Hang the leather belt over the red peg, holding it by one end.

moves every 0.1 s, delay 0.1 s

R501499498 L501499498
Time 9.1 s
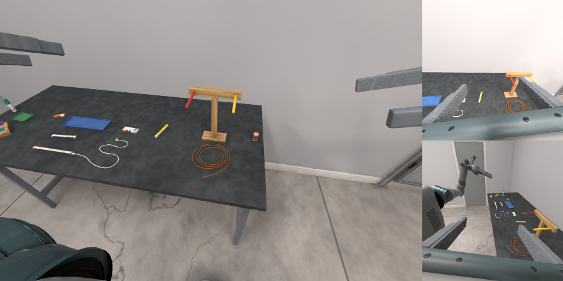C545 R565539311410534526533514594128e646594266 L402538357536540584592473473128e344584272

hold
L501501499
L500504501499500500500
L499510504498499499500
L499515506497499499500
L499521508496498498500e503511499
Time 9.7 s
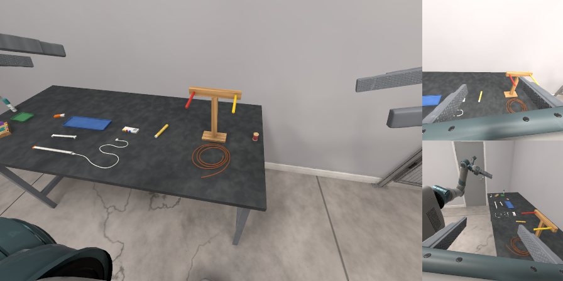C545 R565539311410534526533514593128e646594266 L402540358536540584592472474128e345585271

L499526510495498498500e504514500
L500531512494498498500e505517501
L501536514494498498500e506518500
L502542515493498498500e507521500
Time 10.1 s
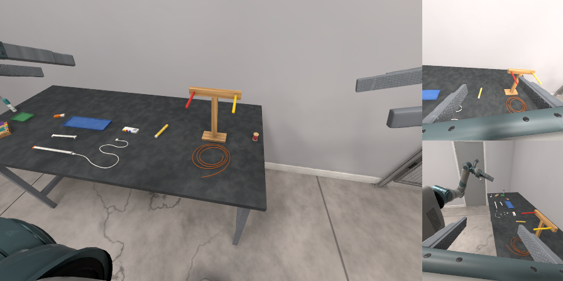C545 R565539311410534526533514593128e646594266 L401549362536544582592469477128e346590271

L504548515492498497500e509523500
L507553515491499497500e510525500
L510558515490499497500e511527500
L514562514490499497500e513529501
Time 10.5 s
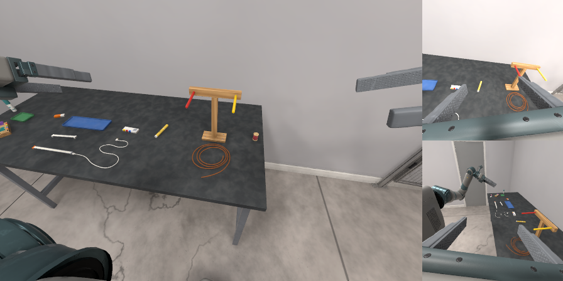C545 R565539311410534526533514593128e646593266 L403565367536551578591464482128e349598271

L519566513490499497500e515530501
L524570511489500497500e517532501
L529572509489501497500e519532502
L534572508489503498500e520532504
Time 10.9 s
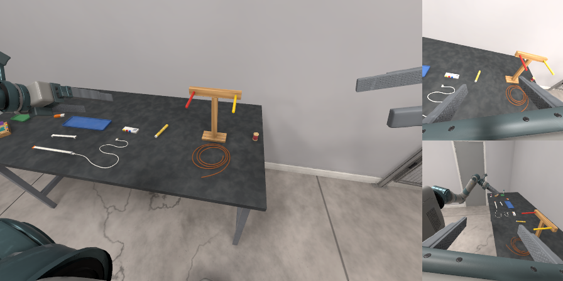C545 R565539311410534526533514593128e646593266 L409587372537558572590459487128e355608271

L539571507490504499500e521532506
L544569506492505500500e522530509
L548565505493506501500e523528511
L550560506495507502500e522525514
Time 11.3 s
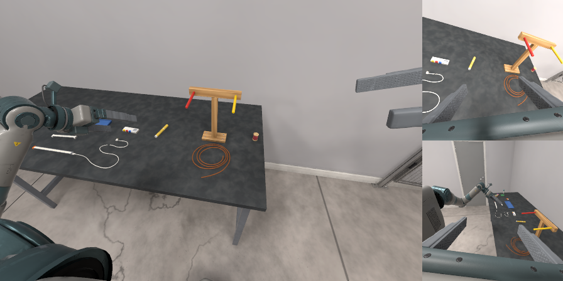C545 R565539311410534526533514593128e646593266 L421610375541565564589456488128e362618273

L552555506497509504500e522521517
L553551507498510505500
L554547506500511506500
L553544505501512507500e521512523
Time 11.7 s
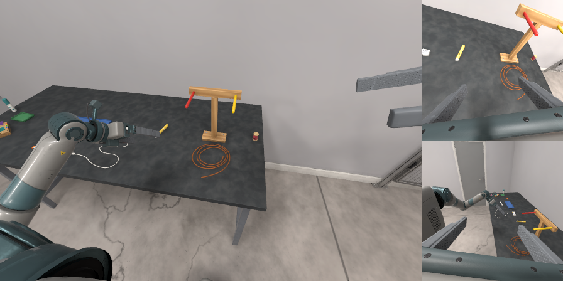C545 R565539311410534526533514593128e646593266 L438629378544570557589459481128e368625279

L553542503502513508500e520510522
L553540501503513508500e519508523
L552539499503513508500e519508523
L551537496504514508500e519508522
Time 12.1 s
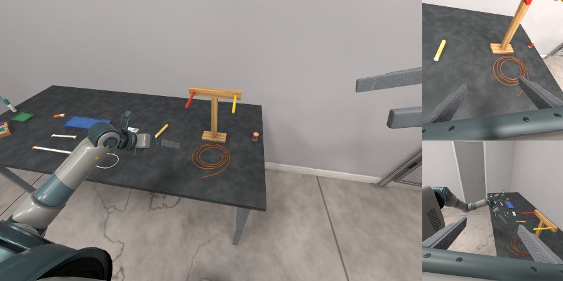C545 R565539311410534526533514593128e646594266 L453642379545572552589467470128e373627284

L549534494504514508500e519506522
L547532492504514508500e518505520
L544530491505513508500e518504520
L541528490505513508500e517503519
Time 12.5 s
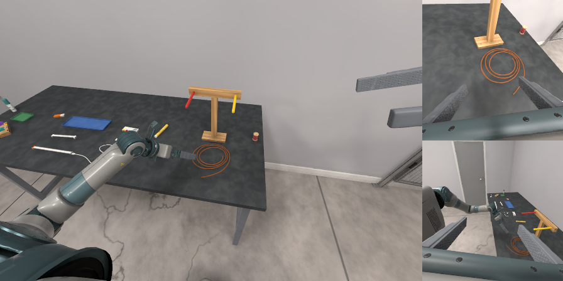C545 R565539311410534526533514593128e646593266 L471655378546575548586478453128e380630292

L538526489505513508500e516503518
L535524488505513507500e515502517
L532522488504512506500e513501515
L528519488504511506500e512501514
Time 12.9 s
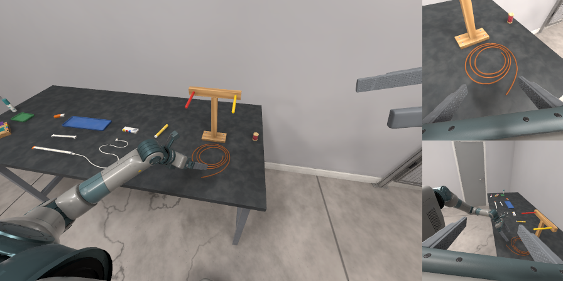C545 R565539311410534526533514593128e646593266 L484664375545577546579488440128e385631298

L525516489504510505500e511500513
L521514489504509505500e510500511
L518512491503507504500e508500509
L514510492503506503500e507500508
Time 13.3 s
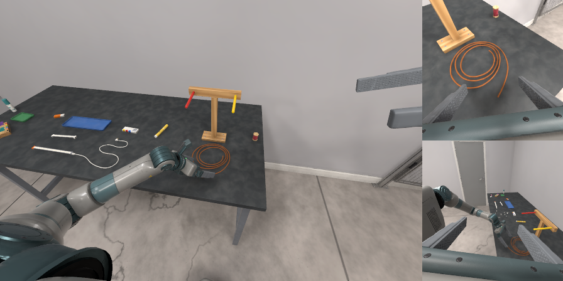C545 R565539311410534526533514593128e646593266 L492669372546577544573496432128e388631301

L511508493502505502500e506500507
L508505495502504502500e504500505
R499499499 L505503496
hold
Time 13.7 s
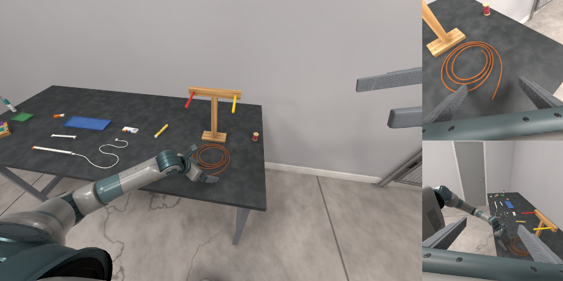C545 R565539311410534526533514593128e646593266 L495672370546578543569499428128e389631303

hold
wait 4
L499498499
hold
hold
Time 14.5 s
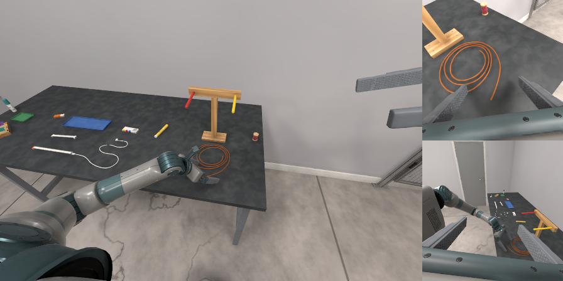C545 R565539311410534526533514593128e646593266 L496672370545578543569500427128e389631303

hold
L499499499500500500460
L500501499500500500460
L501503499500500500460
L502505499500500500460
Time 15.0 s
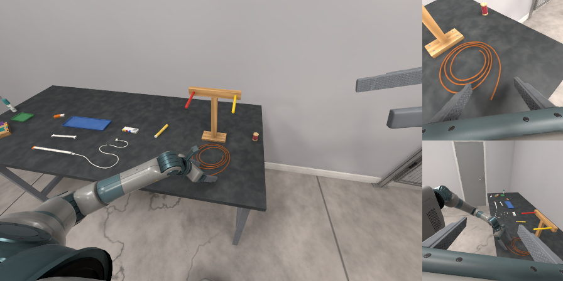C545 R565539311410534526533514593128e646593266 L496672370545578543569500427090e389631303

L502506499500500500463
L502506499
L501506499
L501506499
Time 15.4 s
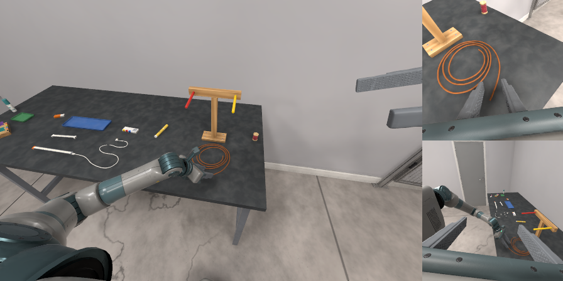C545 R565539311410534526533514593128e646593266 L496674370545578543569500427043e390632302

L501506499
L501506499
L501506499
L500506499
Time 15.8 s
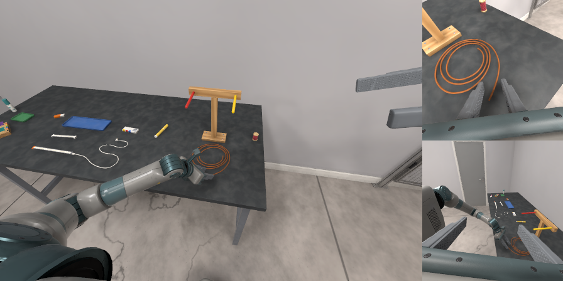C545 R565539311410534526533514593128e646593266 L497677370545578543569500427043e391633301

L500507499
L500507499
L500507499
L500507499
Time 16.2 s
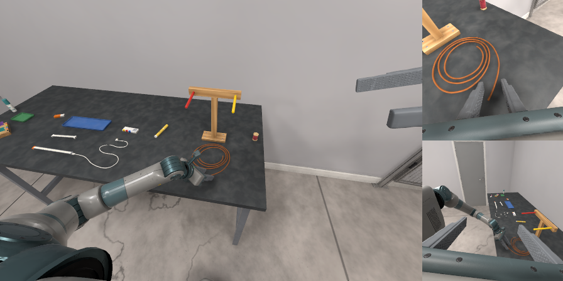C545 R565539311410534526533514593128e646593266 L497679370546578543569500427043e391634301

L500499499
hold
hold
hold
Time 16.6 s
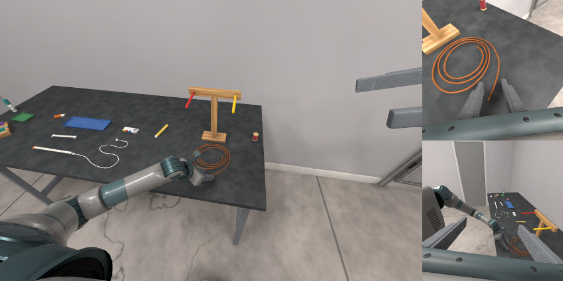C545 R565539311410534526533514593128e646594266 L497679370546578543569500427043e391634301

hold
hold
L500499500500500500460
L500499500500500499460
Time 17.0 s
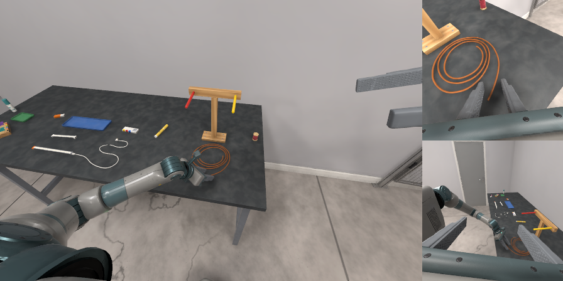C545 R565539311410534526533514593128e646593266 L497679369545578543569500427043e391634301

L499499500500500499467
L499499499
hold
hold
